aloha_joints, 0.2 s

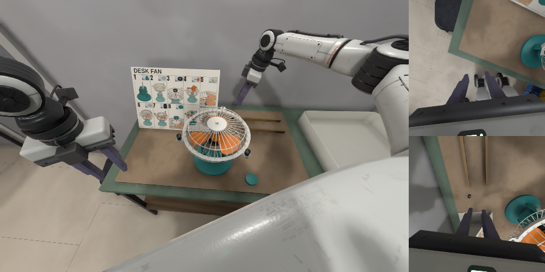R joints 94 51 -101 62 105 -75 138, 592 -382 171, 13 18 -97, -78 63 1, 27. L joints 111 42 -106 118 102 -81 -103, 387 156 220, 0 0 -100, 7 -100 0, 49. Torso joints 377. Base. Head -21 51. Camera 141 -27 579, 58 -22 -78, -36 -93 0
[1.931, 0.731, -1.856, 2.057, 1.787, -1.414, -1.799, 0.38, 1.639, 0.883, -1.761, 1.090, 1.834, -1.306, 2.417, 0.21, 0.377, 0.000, 0.000, 0.000, -0.367, 0.895]

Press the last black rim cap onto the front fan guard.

[1.932, 0.731, -1.855, 2.057, 1.789, -1.415, -1.800, 0.38, 1.548, 0.815, -1.799, 0.962, 1.835, -1.156, 2.566, 0.21, 0.376, 0.000, 0.000, 0.000, -0.367, 0.895]
